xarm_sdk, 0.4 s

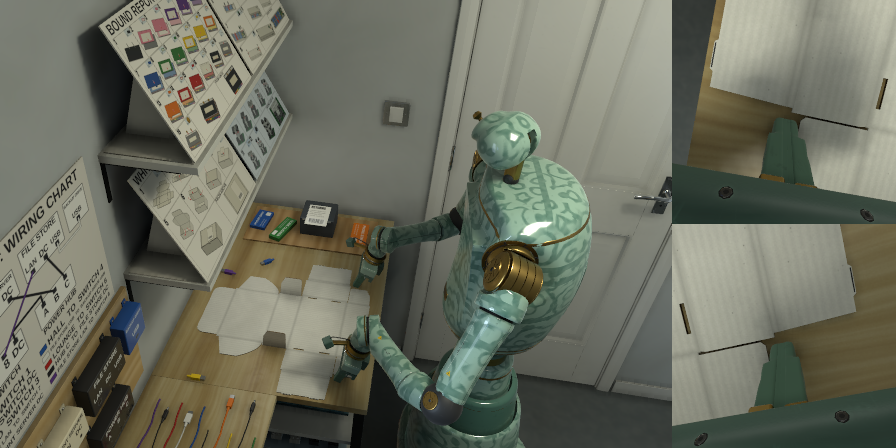R 400 -203 15, 33 -2 -94, -4 -100 1, 0. L 417 181 15, 33 0 -95, -5 -100 -2, 0. Base. Camera 362 1271 1375, 6 -79 -61, -99 -12 5
right.set_servo_cartesian([400.5, -202.6, 14.7, 179.5, -19.5, -2.2])
right.set_gripper_position(0)
left.set_servo_cartesian([417.0, 181.4, 14.6, -179.1, -19.0, -2.9])
left.set_gripper_position(0)
base.move(0.0, 0.0, 0.0)

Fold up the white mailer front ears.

right.set_servo_cartesian([400.9, -194.0, 19.9, 179.7, -19.5, -2.3])
right.set_gripper_position(3)
left.set_servo_cartesian([416.8, 172.8, 18.7, -179.2, -19.0, -2.9])
base.move(0.1, 0.0, 0.0)
